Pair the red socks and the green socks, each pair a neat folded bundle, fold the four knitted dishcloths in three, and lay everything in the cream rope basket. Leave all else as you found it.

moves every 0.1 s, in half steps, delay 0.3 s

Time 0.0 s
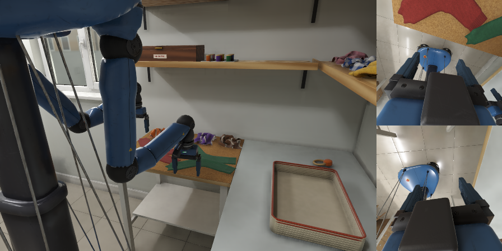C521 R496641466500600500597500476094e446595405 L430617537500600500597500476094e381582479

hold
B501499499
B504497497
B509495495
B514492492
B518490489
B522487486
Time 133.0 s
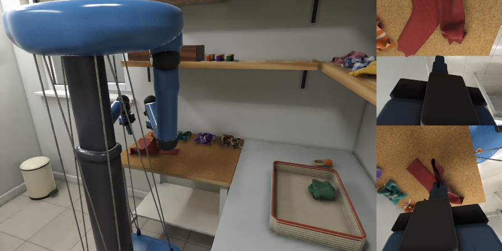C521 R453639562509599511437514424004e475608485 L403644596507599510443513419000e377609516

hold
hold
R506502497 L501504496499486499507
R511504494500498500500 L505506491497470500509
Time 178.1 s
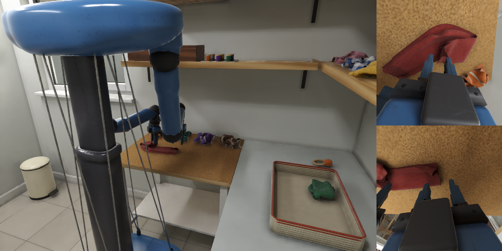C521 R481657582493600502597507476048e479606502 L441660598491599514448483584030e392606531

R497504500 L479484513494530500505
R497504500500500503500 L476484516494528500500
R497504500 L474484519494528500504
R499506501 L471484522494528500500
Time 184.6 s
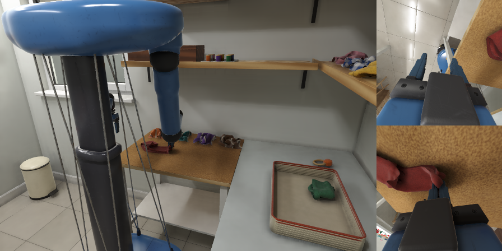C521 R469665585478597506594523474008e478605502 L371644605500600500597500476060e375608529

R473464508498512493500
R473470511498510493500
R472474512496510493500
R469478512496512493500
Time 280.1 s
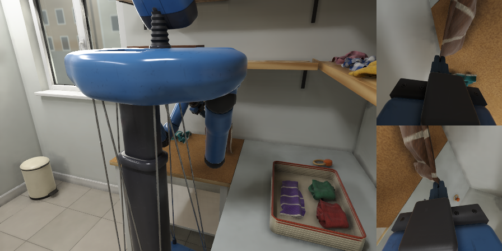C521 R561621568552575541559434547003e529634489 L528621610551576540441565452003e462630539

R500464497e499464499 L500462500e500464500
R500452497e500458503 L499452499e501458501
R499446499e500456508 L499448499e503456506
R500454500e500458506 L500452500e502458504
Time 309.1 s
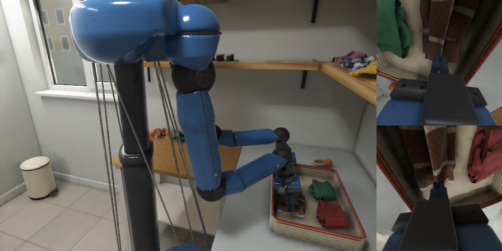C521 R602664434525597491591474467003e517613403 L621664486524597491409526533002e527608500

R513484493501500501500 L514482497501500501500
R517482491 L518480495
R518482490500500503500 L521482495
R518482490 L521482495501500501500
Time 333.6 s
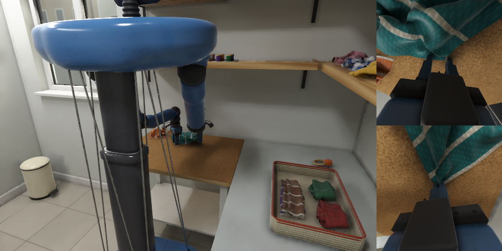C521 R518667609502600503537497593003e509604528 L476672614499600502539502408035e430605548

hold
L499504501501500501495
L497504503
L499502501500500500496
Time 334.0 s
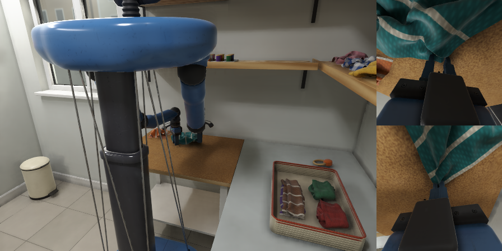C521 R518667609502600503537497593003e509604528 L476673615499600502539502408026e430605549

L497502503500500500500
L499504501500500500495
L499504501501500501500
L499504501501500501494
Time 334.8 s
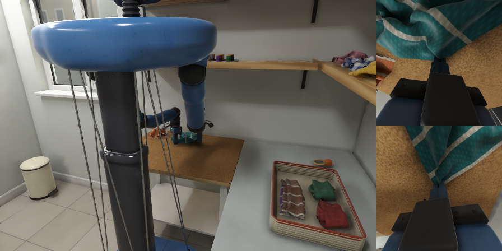C521 R518667609502600503537497593003e509604528 L476673616498600504539505408004e430605549

L497502500
hold
L499500499
L499496499
L500496500500500500495
L500498500
hold
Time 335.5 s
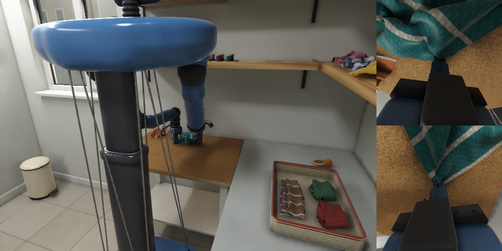C521 R518667609502600503537497593003e509604528 L475673616498600505539505408003e430605548

hold
hold
hold
L496494502
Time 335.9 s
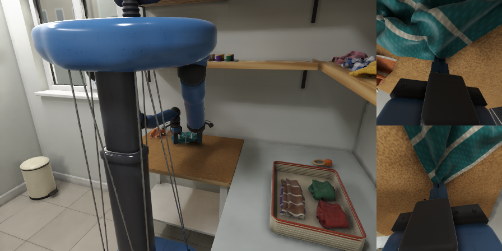C521 R518667609502600503537497593003e509604528 L475672616498600505539505408003e430606548

L490486502
L490484502
L490486502
L490484502
L490486502
L493492502
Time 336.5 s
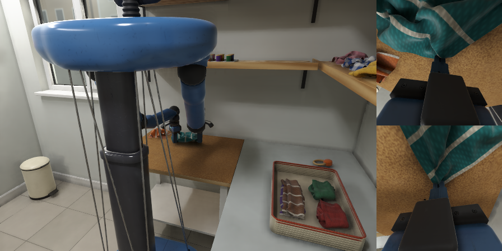C521 R518667609502600503537497593003e509604528 L474670616498600505539505408003e429606548

L497496500
L500498500
hold
L500498500
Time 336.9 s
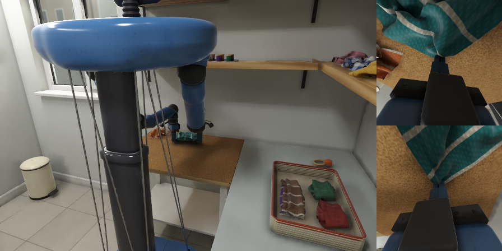C521 R518667609502600503537497593003e509604528 L472667617498600505539505408003e428607548

R501492496503496500500 L497492500503508500500
R504484493507494498500 L494486500506518503500
R507480490507494498500 L493480499506520503500
R505478489507492498500 L493478499506520500500
R504476490506492497500 L493476502507522501500
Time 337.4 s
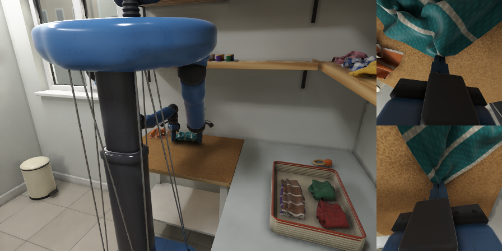C521 R518667609502600503537496593003e509605527 L472667617498600505538506408003e428607547

R503474491506494497500 L493474502506522503500
R501472493507494498500 L494472500506520503500
R501472493507492498500 L494472500504520501500
R501470493507492498500 L496470502506520500500
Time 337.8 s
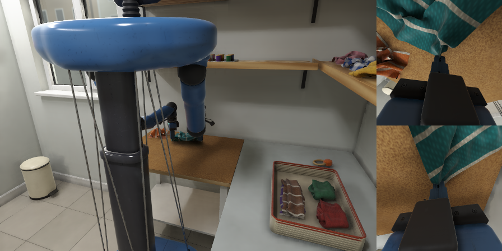C521 R520662606503600509531490595003e509608522 L470662617498599511521511403003e426609544

R501466493508494497500 L496466502507520501500
R500464494510498496500 L494464500511520500500
R498462493513502495500 L494462503516520498500
R498456493515506495500 L496458504517518497500
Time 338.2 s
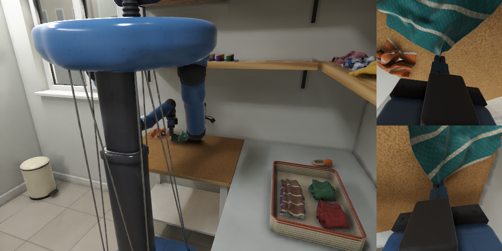C521 R520656605503599515525485595003e509610518 L469655617500599516506516401003e425610543

R498454493517506494500 L496454504517518497500
R497450494517506494500 L497450506517518497500
R498448493517506497500 L497448506516518498500
R500448494517506497500 L496446507516516498500
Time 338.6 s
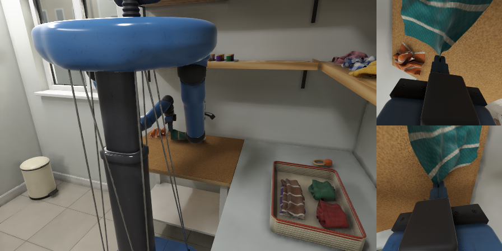C521 R520647603507597525526474593003e508613513 L468647618504597526491526404003e422612539

R498448496515504495500 L497446509518516498500
R499446499517504494500 L497446509518518498500
R499446499517506494500 L497448509517518497500
R500446497517506494500 L496448507517512494500
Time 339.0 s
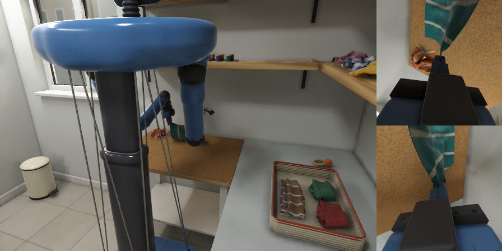C521 R520635602512592537529461588003e507615508 L467635619510592537479538410003e421613537

R499446499518506492500 L496446507518508492500
R494442500518506492500 L496442510518506492500
R494440500518504492500 L496440510518506492500
R493440502518504492500 L495438511518506492500
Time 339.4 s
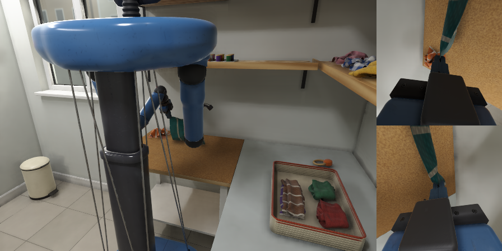C521 R520623602518586548530449581003e505615506 L467623621518586547470551419002e419614536

R490442502518506492500 L495440511518504492500
R490444502518506492500 L495444511520504491500
R487450502518506492500 L493450513520506491500
R486458503518506492500 L490458513518506492500
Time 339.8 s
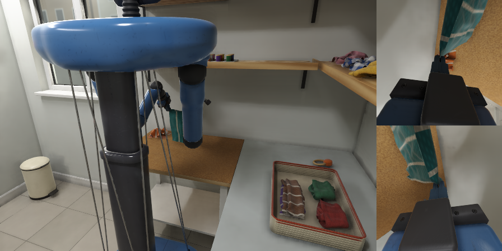C521 R518610602524577558529437572003e504616505 L465610623525578558470563428002e418614536

R486464503517506491500 L489464517518506492500
R483472506513506493500 L486472520514506494500
R479476510510506496500 L482476522510506496500
R472478515508506497500 L478478526508506497500
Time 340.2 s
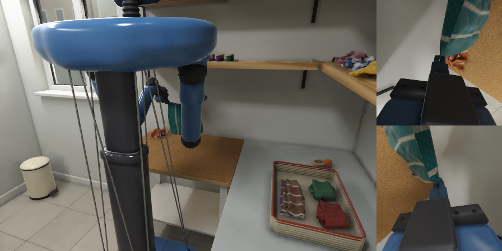C521 R516600602531568566529427562003e501616505 L464600626531568566471573438002e417615536

R465480519507506496500 L473480532507506496500
R460484525507506496500 L468484536507506496500
R457486528507506496500 L463486539507506496500
R455490529507506496500 L461490541508506497500
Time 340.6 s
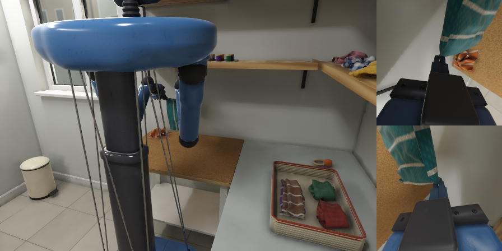C521 R511593604538560571528420553003e498615507 L460593631537560571472580447002e415614537

R455492529507506498500 L463494539508506497500
R472496518504504498500 L477496525506504497500
hold
hold
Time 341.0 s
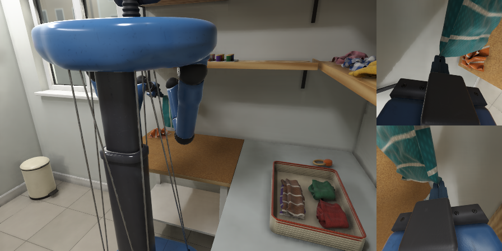C521 R502591610543555572527416547003e493612512 L452591640543555572472584453002e411613542

hold
hold
hold
hold
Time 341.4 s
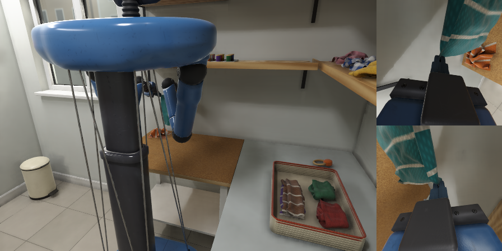C521 R498590613545553572528415545003e491611513 L449590643545553572472585455002e409613543

hold
hold
hold
hold
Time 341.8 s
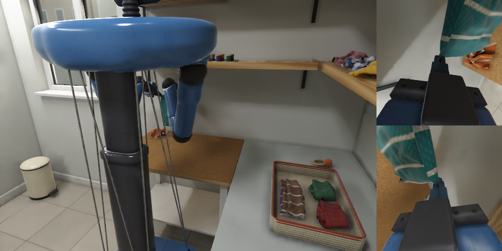C521 R498590613545553572528415545003e491611513 L449590643545553572472585455002e409613543

hold
hold
hold
hold
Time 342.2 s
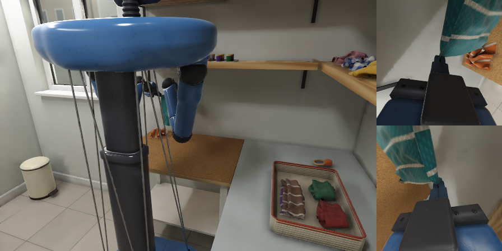C521 R498590613545553572528415545003e491611513 L450590643545553572472585455002e409613543

hold
hold
hold
hold
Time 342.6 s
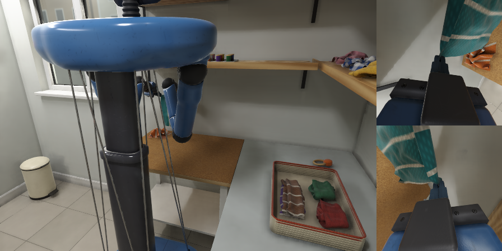C521 R498590613545553572528415545003e491611513 L449590643545553572472585455002e409613543

hold
hold
hold
hold
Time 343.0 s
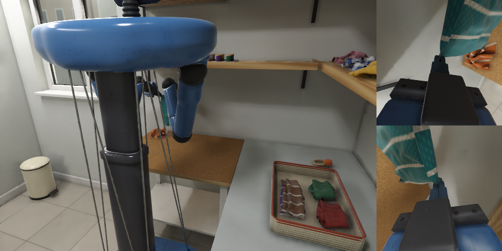C521 R498590613545553572528415545003e491611513 L449590643545553572472585455002e409613543

B500499495
B500498488
B501496480
B501495473
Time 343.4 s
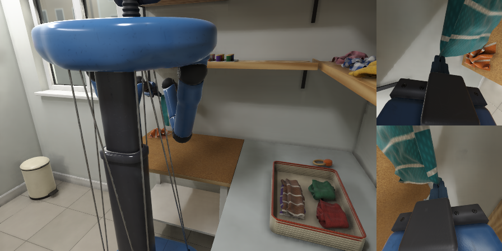C521 R498590613545553572528415545003e491611513 L449590643545553572472585455002e409613543

R504500498 B501494465
B501493459
B502491452
B502490446
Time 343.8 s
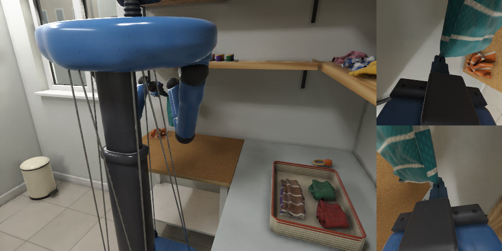C521 R510590608550553569531415543003e495611510 L463590642550553569469585457002e415613545

L501498499 B501489441
B501489436
B502488431
B502487427
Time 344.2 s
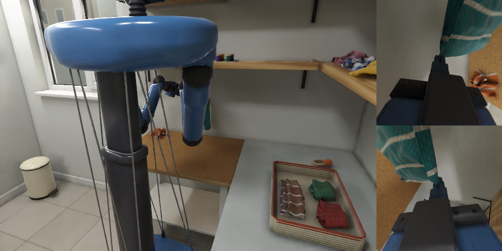C521 R534590596560553560537415538003e504611502 L493590637560553560463585463002e430613548

B502486424
B502486421
B502485420
B501485419
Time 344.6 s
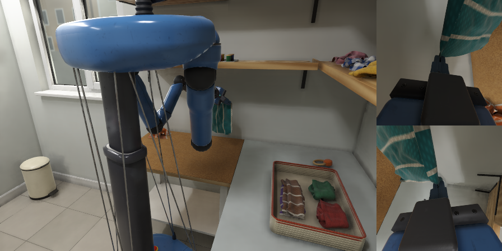C521 R564590573571553546544415529003e514611489 L533590621571553546456585472002e451613549

B501485417
B502486418
B502486420
B502486422
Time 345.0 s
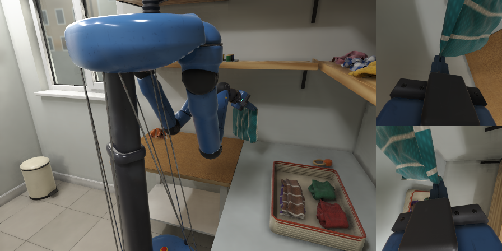C521 R592590539580553527550415517003e522611470 L574590594581553527450585483002e476613543

B502486424
B502487426
B501488431
B502488435
